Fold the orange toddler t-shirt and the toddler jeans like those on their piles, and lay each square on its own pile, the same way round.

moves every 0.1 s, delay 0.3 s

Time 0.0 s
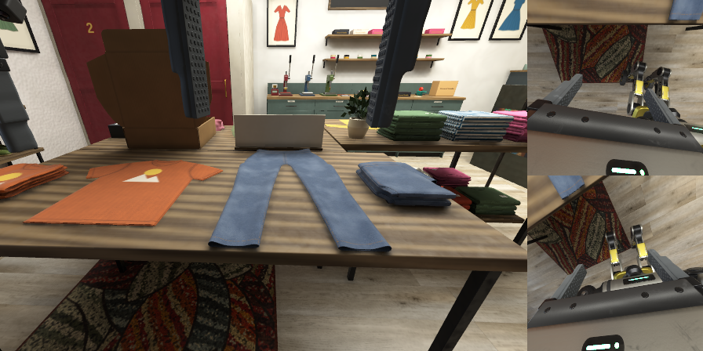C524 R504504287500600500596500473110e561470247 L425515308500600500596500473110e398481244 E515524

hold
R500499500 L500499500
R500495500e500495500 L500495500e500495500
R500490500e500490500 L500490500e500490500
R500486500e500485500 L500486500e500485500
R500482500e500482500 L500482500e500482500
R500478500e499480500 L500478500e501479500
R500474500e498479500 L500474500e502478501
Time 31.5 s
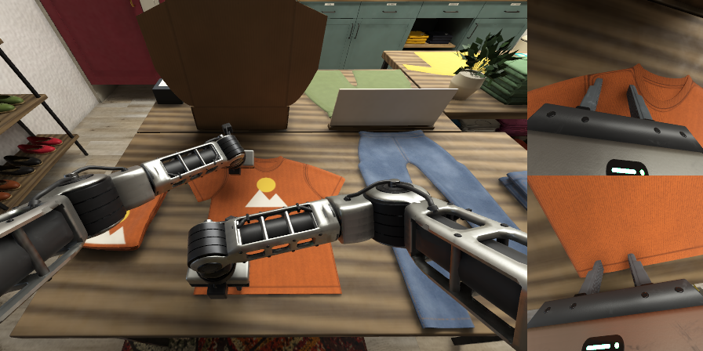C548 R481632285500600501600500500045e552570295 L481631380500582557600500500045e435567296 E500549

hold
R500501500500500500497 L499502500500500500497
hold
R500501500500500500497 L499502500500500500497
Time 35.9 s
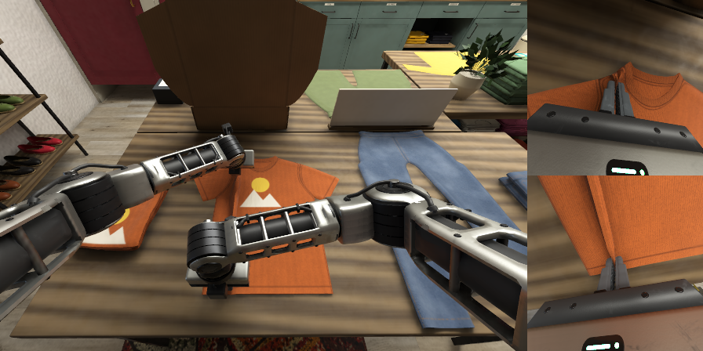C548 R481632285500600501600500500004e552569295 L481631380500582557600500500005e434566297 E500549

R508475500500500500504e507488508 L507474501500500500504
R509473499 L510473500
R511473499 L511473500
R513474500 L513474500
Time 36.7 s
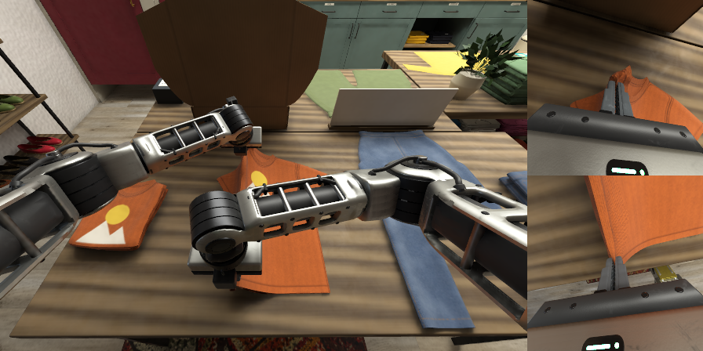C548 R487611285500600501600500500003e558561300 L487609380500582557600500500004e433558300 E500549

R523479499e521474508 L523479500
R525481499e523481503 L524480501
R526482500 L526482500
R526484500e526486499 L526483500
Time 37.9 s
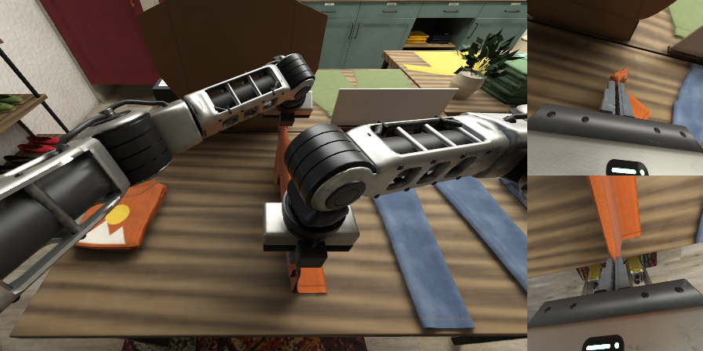C548 R516588284500600501600500500003e586541301 L516586380500582557600500500004e458545305 E500549

hold
hold
hold
hold
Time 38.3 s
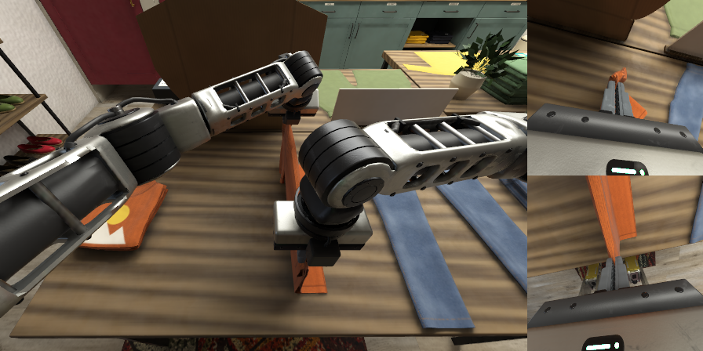C548 R518587284500600501600500500003e588541300 L518586380500582557600500500004e460545305 E500549

R496503500 L496503500
R492506500500500499500 L493506501500500499500
R490508500 L490509501
R489510500500500499500 L488510500500500499500
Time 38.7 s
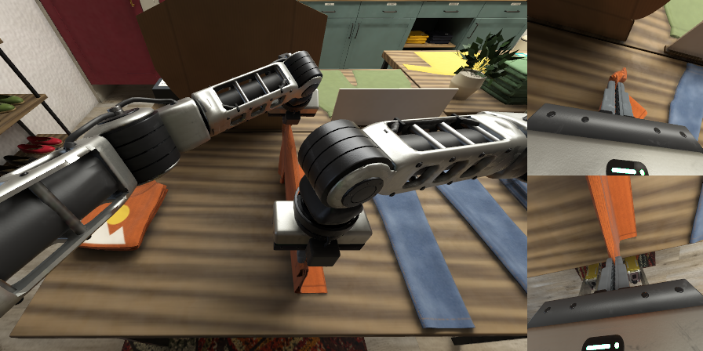C548 R518587284500600501600500500003e588541300 L518586380500582557600500500004e460545305 E500549

R487511500500500499500 L487511500500500499500
R485512500500500499500 L486512501500500498500
R483513500500500498500 L484514501
R483514500 L483515500500500498500
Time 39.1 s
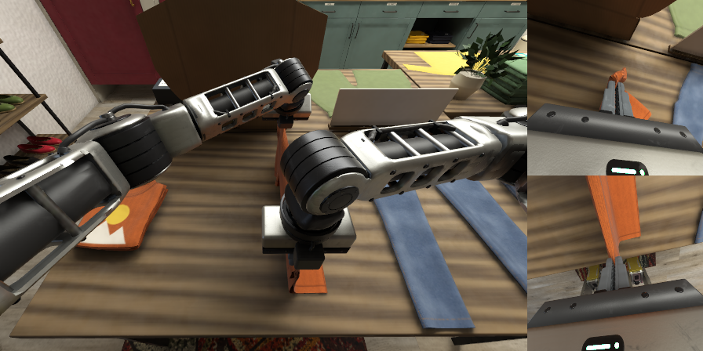C548 R514590284501600501600499500003e583543302 L514589380501582557600499500004e456547305 E500549

R482515500500500498500 L482516500500500498500e480507498
R481516500 L482516500500500498500
R481517500500500498500 L481517500500500498500
R481517500500500498500 L480518501500500498500
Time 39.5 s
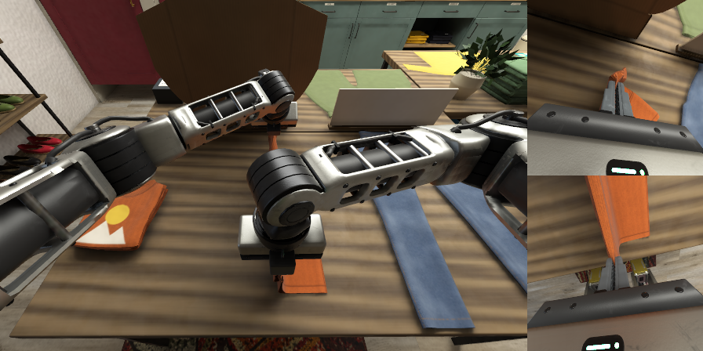C548 R507596284504600501600496500003e575546304 L507595380503582557600496500004e449552304 E500549

R480517500500500498500 L480517501500500498500
R479518500500500498500 L480518500500500497500
R479518500500500498500 L480518500
R480518500 L479518500500500498500
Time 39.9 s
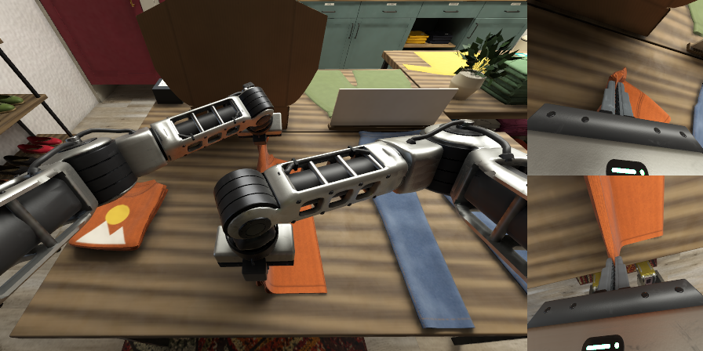C548 R499603285507600500600493500003e565550304 L499602380506582557600493500004e440555303 E500549

R480517500500500499500 L480517500500500498500
R480517500500500498500 L481518500500500498500
R481517500500500498500 L481517501500500498500
R482517500500500498500 L481517500500500498500
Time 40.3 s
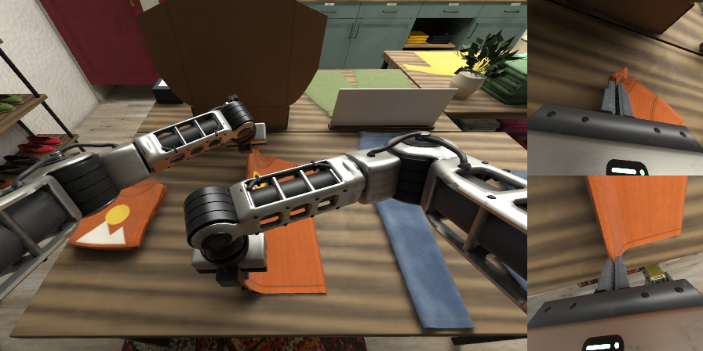C548 R490611285510599500599490500003e554554303 L490610380508581557599490500004e433560300 E500549

R482516500 L483516500500500498500
R483515500500500499500 L483516500500500498500
R484514500500500498500 L484514501500500498500
R486514499 L485513500e491501496
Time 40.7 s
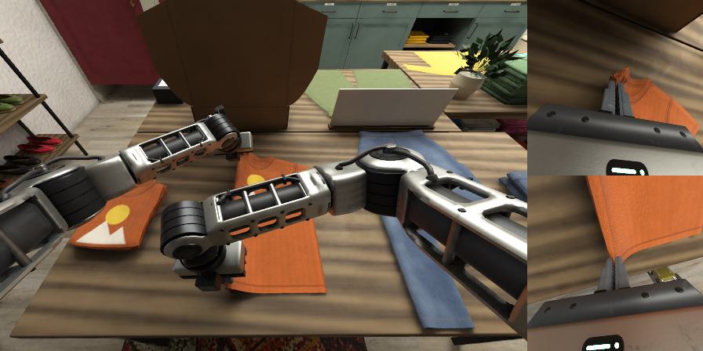C548 R482619285513599500599487500003e545558301 L482618380511581557599487500004e427563297 E500549

R487512500500500499500 L487512500500500498500
R488511500500500499500 L488511500
R490509500 L490509500
R492507500 L492507500500500499500
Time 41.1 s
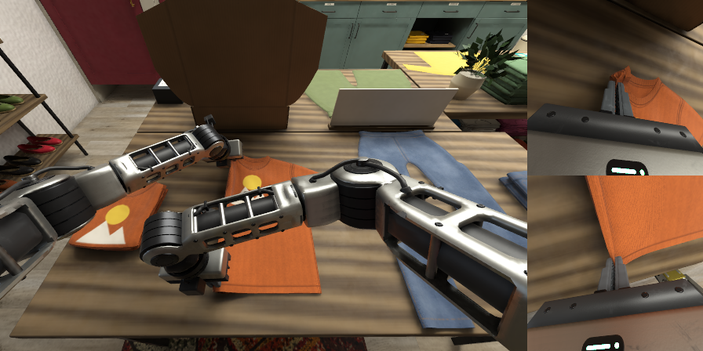C548 R475625285516599500599484500003e536560297 L475624380513581557599485500004e423565294 E500549

R496504500 L495505500
hold
hold
R500500500500500499500
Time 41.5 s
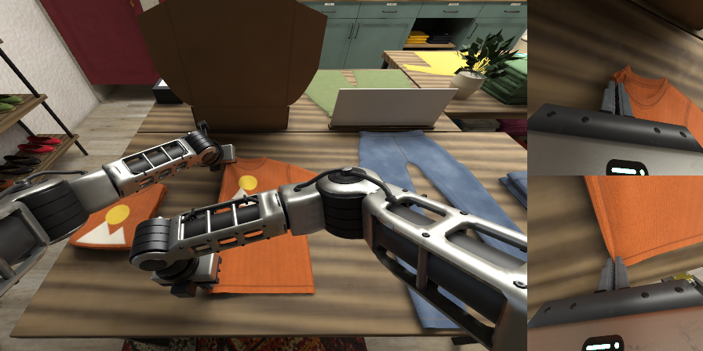C548 R470629285517599500599483500003e531562295 L471628380515581557598483499004e421566293 E500549

hold
hold
hold
R499500499500500500540 L500500500500500500540
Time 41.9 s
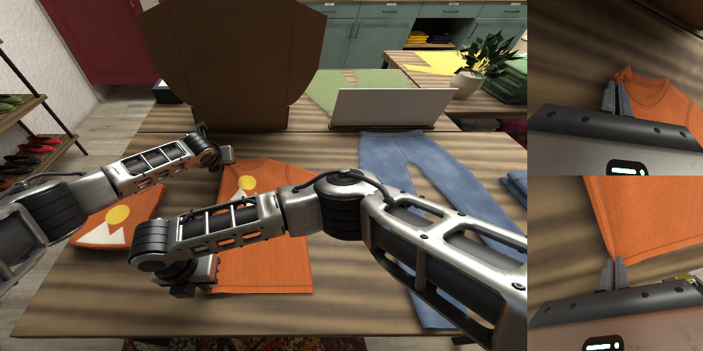C548 R470630285517599500599483500003e531562294 L470629380515581557598482500004e421566292 E500549

R499500499500500500540e498497501 L499499500500500500540
R499499499500500500521 L499499500500500500533
R498498500 L498498500
R498495500500500502500 L498496499500500501500
